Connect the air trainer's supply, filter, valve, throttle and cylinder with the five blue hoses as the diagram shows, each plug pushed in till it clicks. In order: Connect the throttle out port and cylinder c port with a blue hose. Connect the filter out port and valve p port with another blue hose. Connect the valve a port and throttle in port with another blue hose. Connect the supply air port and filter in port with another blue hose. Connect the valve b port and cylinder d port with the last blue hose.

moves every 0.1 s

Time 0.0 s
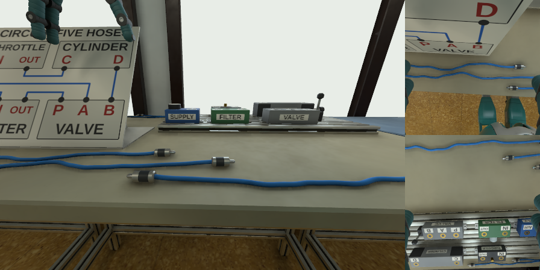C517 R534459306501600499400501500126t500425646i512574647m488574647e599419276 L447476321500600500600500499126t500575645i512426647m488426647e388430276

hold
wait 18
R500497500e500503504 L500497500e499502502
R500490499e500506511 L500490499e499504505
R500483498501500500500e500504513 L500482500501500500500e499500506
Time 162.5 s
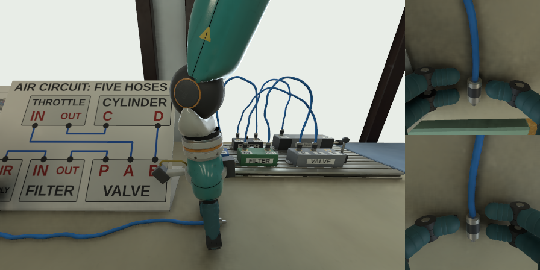C517 R503561297511599500495500600024t500479629i512519630m488521630e527437278 L387561292489599501490500401024t500521629i512481629m488480630e365456239

hold
Ri500501501 Lt500500501i500499502
Li500499503
Li500498503
R500501500t500499501i500502502 L500501499
R500500500t500503501i500497502m500496501 L500500499t500497501i500502502m500504500
Rt500504500i500496501m500495500 Lt500496501i500503502m500505500
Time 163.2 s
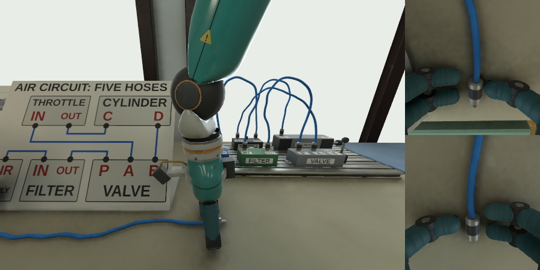C517 R503561297510599501495500600023t500480629i512519630m488520630e528437279 L387561292490599502490500401023t500520629i512481629m488480630e365456239

Lt500496500i500504501
Rt500504500i500495501m500495500 Lt500496500i500504501m500505500
R500500499i500496501m500495500 Lt500497500i500504501m500505500
Rt500503500i500496501m500495500 Lt500497500i500504501m500505500
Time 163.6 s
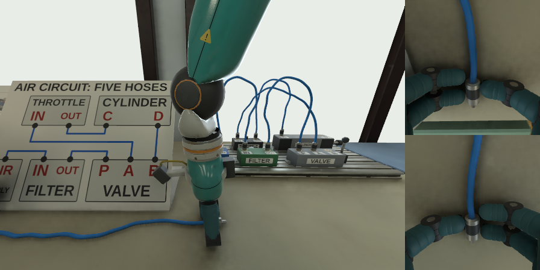C517 R503561297510599501495500600013t500484630i512514630m488514631e528436279 L387561292490599502490500401013t500516629i512486630m488486631e365456239

Rt500503500i500496501m500495500 Lt500497500i500504501m500505500
Rt500499500i500495501m500499500 Lt500502500i500504501m500499500
Lt500502500i500504501m500499500
Rt500501499i500499500m500498499 Lt500499499i500501500m500502499
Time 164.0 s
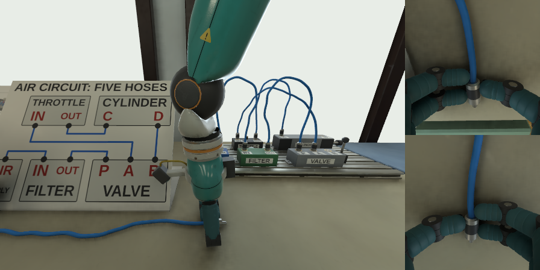C517 R503561297510599500495500600009t500485630i512510631m488512631e528436279 L387561292490599502490500401010t500515630i512489630m488488631e365456239

Rt500506497i500498498m500495497 Lt500493497i500503498m500507497
Rt500511494i500495496m500492495 L499500499t500489494i500506496m500510495
R499501500t500513493i500492495m500490495 Lt500488493i500507496m500510495
Rt500511494 L500500500t500489494i500508496
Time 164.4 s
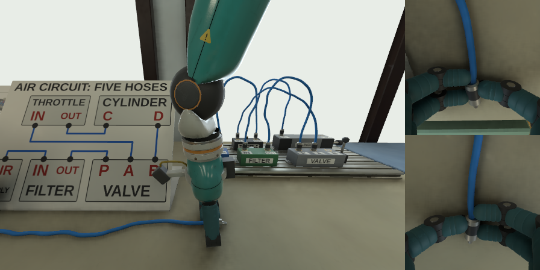C517 R503561297510599500495500600005t500487628i512509629m488511630e527437279 L387561291490599501490500401006t500513628i512491629m488490630e365456239

R500500500 Lm500510495
Ri500492496m500490495
Rm500489495
Rt500510494
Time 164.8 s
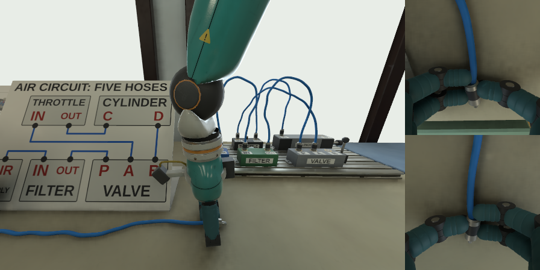C517 R503561297510599500495500600005t500488628i512508630m488511630e527437279 L387561291490599501490500401005t500512628i512491629m488489630e365456239

hold
hold
Lt500492496i500505498m500509496
Lt500493496m500508496
hold
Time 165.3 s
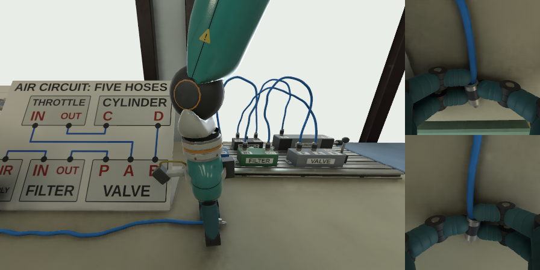C517 R503561297510599500495500600005t500488628i512508630m488511631e527437279 L387561291490599501490500401005t500512629i512491630m488489631e365456239

Lm500508496
hold
hold
hold
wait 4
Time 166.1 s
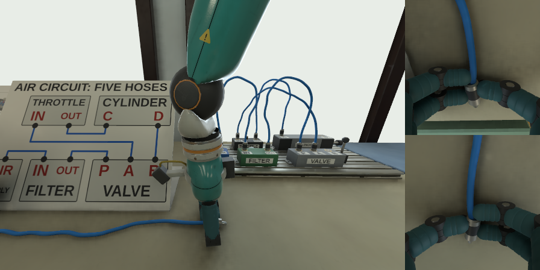C517 R503561297510599500495500600005t500488628i512508630m488511631e527437279 L387561291490599501490500401005t500513629i512491630m488489631e365456239

hold
hold
hold
hold
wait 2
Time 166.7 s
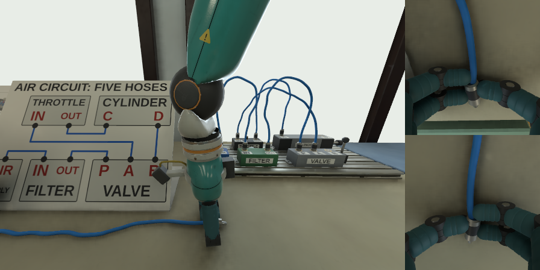C517 R503561297510599500495500600005t500488628i512508630m488511631e527437279 L387561291490599501490500401005t500513629i512491630m488489631e365456239

hold
hold
hold
hold
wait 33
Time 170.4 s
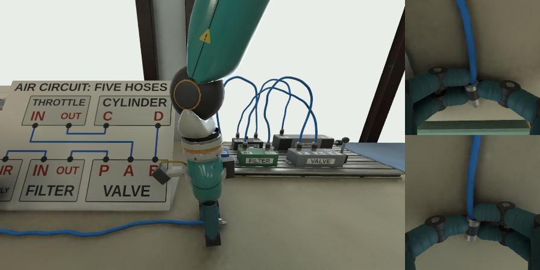C517 R503561297510599500495500600005t500488628i512508630m488511631e527437279 L387561291490599501490500401005t500512629i512491630m488489631e365456239

hold
hold
hold
hold
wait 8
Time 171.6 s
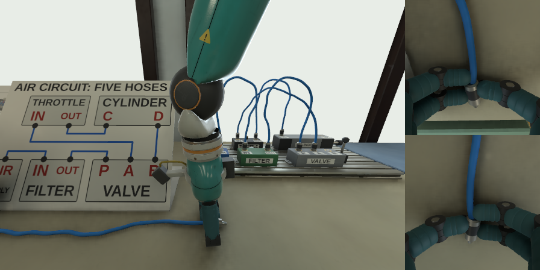C517 R503561297510599500495500600005t500488628i512508630m488511631e527437279 L387561291490599501490500401005t500512629i512491630m488489631e365456239

hold
hold
hold
hold
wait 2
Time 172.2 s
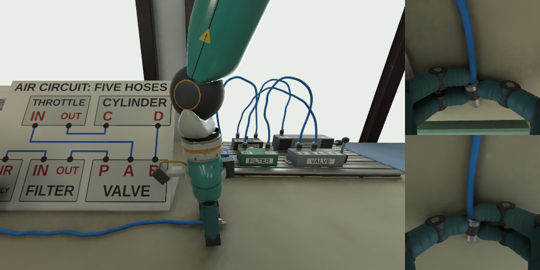C517 R503561297510599500495500600005t500488628i512508630m488511631e527437279 L387561291490599501490500401005t500512629i512491630m488489631e365456239

hold
hold
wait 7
R498488500500497501500 L504492500499498498500
R497474500500495502500 L509483499499495496500
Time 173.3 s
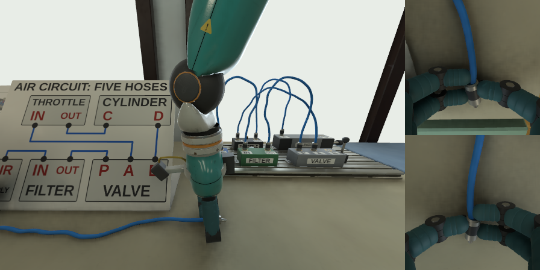C517 R502557297509600501492500600005t500488628i512508630m488511631e529435278 L388558291492600500492500400005t500512629i512491630m488489631e365455238

R495464500500496505500 L520473497500494494500
R493461500499499507500 L528467494500493491500
R496461500499503508500 L528462493500492489500
R501463499499506509500e529474490 L523459492500490489500t500492496i500506497m500509496
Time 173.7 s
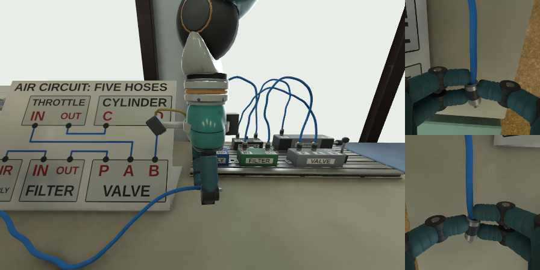C517 R500540297498600500493500600005t500488628i512508630m488511631e540424276 L399543289505600501504501400005t500512629i512491630m488489631e364452231

R508461496500509509500 L516455491500488490500t500491495i500507496m500510495
R513460494500511508500e546477487 L512454491500487491500
R516464493499511508500e555487491 L513460492500488492500t500489494i500508495m500511494
R516467496500510508500e554491489 L515466496501490493500
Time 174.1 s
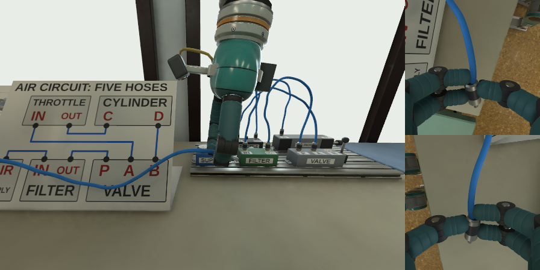C517 R505526295487599501507500600005t500488628i512508630m488511631e559414270 L405526286516599503521500402005t500512629i512491630m488490631e363450219

R512473498501506508500e545496490 L513473498501492495500
R508483499500503506500e534503495 L509483498500494498500
R503490500e518503498 L505490499500497499500
L501498500
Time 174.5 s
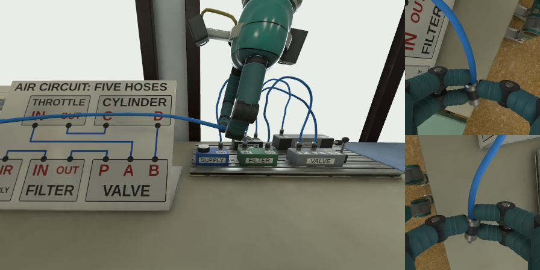C517 R508517294479598503513500599005t500488628i512508630m488511631e574414267 L409517285521598506530500405005t500512629i512491630m488489631e362449216

hold
R500501500
hold
hold
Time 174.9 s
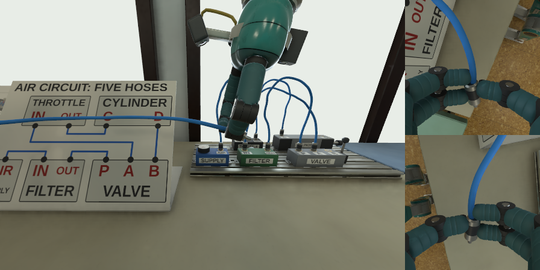C517 R508517294479598503513500599005t500488628i512508630m488511631e574414267 L409517285521598506530500405005t500512629i512491630m488489631e362449216

R500499501
R501499501 L500500500
hold
hold
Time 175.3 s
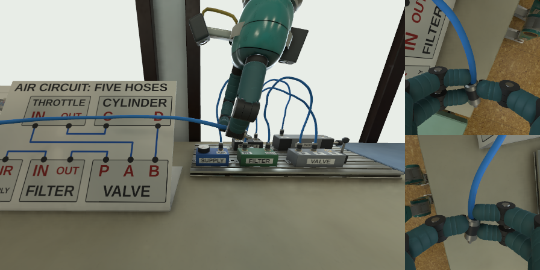C517 R508517294479598503513500599005t500488628i512508630m488511631e574414267 L409517285521598506530500405005t500512629i512491630m488489631e362449216

hold
hold
hold
hold
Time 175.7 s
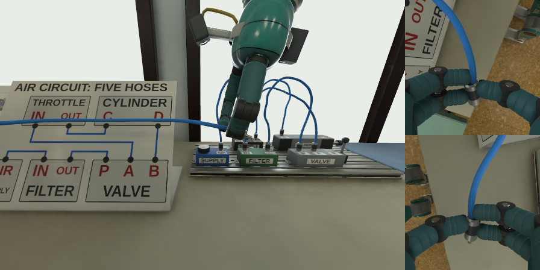C517 R508517294479598503513500599005t500488628i512508630m488511631e574414267 L409517285521598506530500405005t500512629i512491630m488489631e362449216

hold
B500498500
B499496501
B499494502
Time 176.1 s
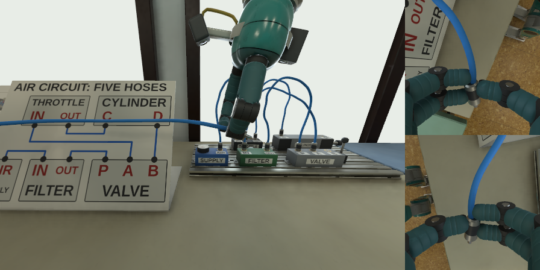C517 R508517294479598503513500599005t500488628i512508630m488511631e574414267 L409518285521598506530500405005t500512629i512491630m488489631e362449216

B499492503
B498490504
R500500500 B498488504
B497485505
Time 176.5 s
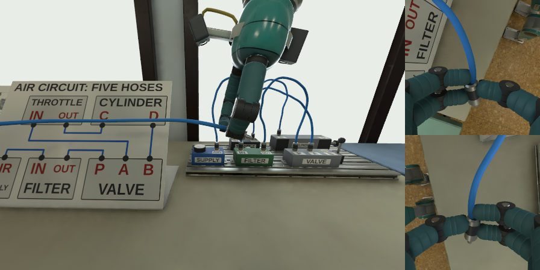C517 R508517294479598503513500599005t500488628i512508630m488511631e574414267 L409518285521598506530500405005t500512629i512491630m488489631e362449217

B497483506
B497481506
B496479507
B496477508
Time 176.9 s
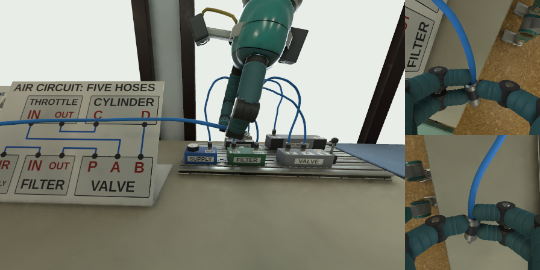C517 R508517294479598503513500599005t500488628i512508630m488511631e573414267 L409518285521598506530500405005t500512629i512491630m488489631e361449217

B496475508
B496473509
B495472510
B495470510
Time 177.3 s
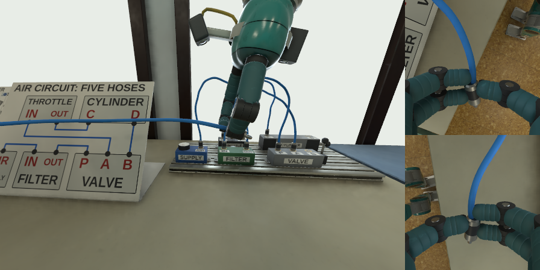C517 R508517294479598503513500599005t500488628i512508630m488511631e574414267 L409517285521598506530500405005t500512629i512491630m488489631e362449216

B495469510
B494467511
B494466512
B494465512
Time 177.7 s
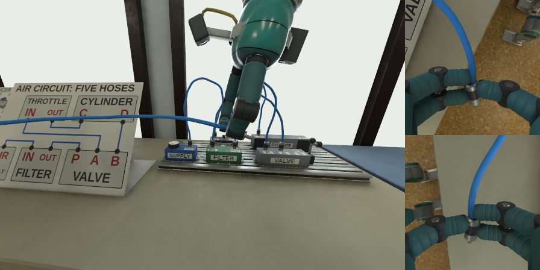C517 R508517294479598503513500599005t500488628i512508630m488511631e574414267 L409517285521598506530500405005t500512629i512491630m488489631e362449216

B494464512
B494463513
B494462513
B494461513
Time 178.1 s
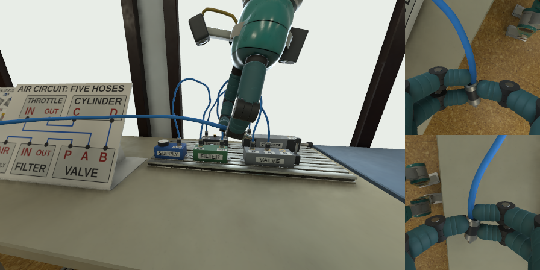C517 R508517294479598503513500599005t500488628i512508630m488511631e573414267 L409517285521598506530500405005t500512629i512491630m488489631e360449217

B493461513
B493461513
B494461513
B494460514
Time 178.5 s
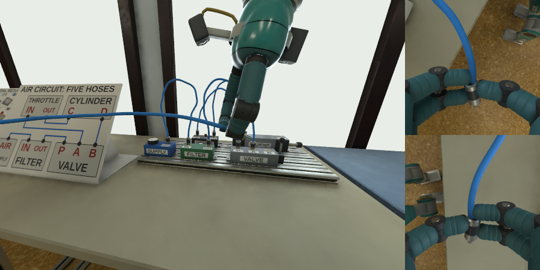C517 R508517294479598503513500599005t500488628i512508630m488511631e573414267 L409517285521598506530500405005t500512629i512491630m488489631e360449217

B493460514
B493461513
B494461513
B494461513
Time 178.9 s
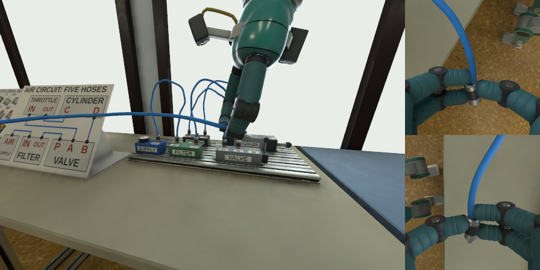C517 R508517294479598503513500599005t500488628i512508630m488511631e573414267 L409517285521598506530500405005t500512629i512491630m488489631e360449217

B494462513
B494463512
B494464512
B494465512
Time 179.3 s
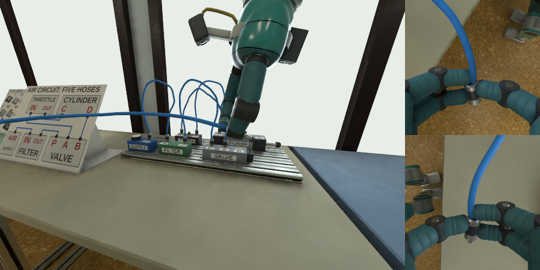C517 R508517294479598503513500599005t500488628i512508630m488511631e574414267 L409517285521598506530500405005t500512629i512491630m488489631e362449216

B494466512
B494467511
B495468511
B495470510
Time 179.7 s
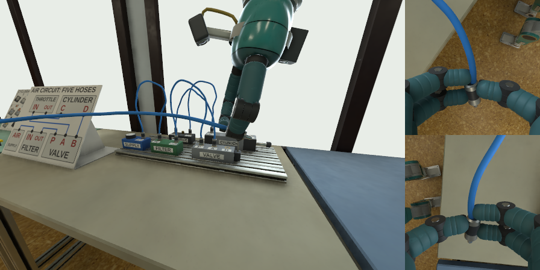C517 R508517294479598503513500599005t500488628i512508630m488511631e573414267 L409517285521598506530500405005t500512629i512491630m488489631e361449217

B495472510
B495474509
B496475508
B496477508
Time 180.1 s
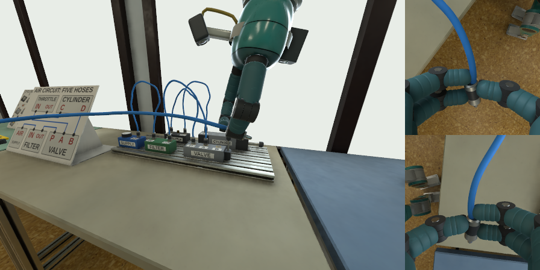C517 R508517294479598503513500599005t500488628i512508630m488511631e574414267 L409517285521598506530500405005t500512629i512491630m488489631e362449216

B496479507
B497481506
B497483506
B497485505
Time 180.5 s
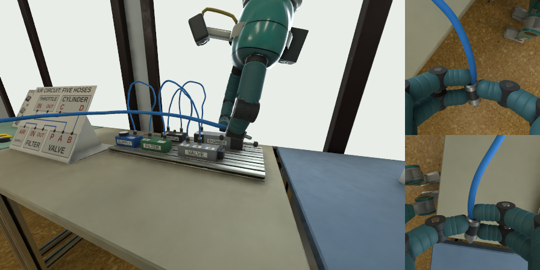C517 R508517294479598503513500599005t500488628i512508630m488511631e574414267 L409517285521598506530500405005t500512629i512491630m488489631e362449217

B498487504
B499489504
B499492503
B499495502
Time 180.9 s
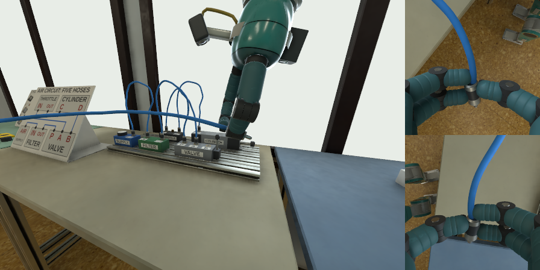C517 R508517294479598503513500599005t500488628i512508630m488511631e574414267 L409517285521598506530500405005t500512629i512491630m488489631e362449216

B499497501
hold
hold
hold
hold
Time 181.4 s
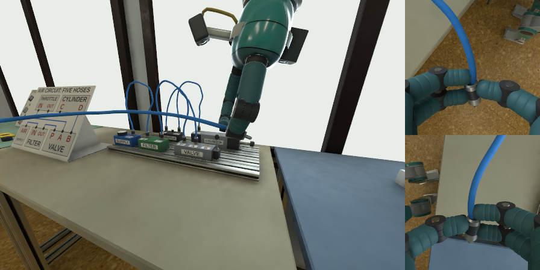C517 R508517294479598503513500599005t500488628i512508630m488511631e574414267 L409517285521598506530500405005t500512629i512491630m488489631e362449216

hold
hold
hold
hold
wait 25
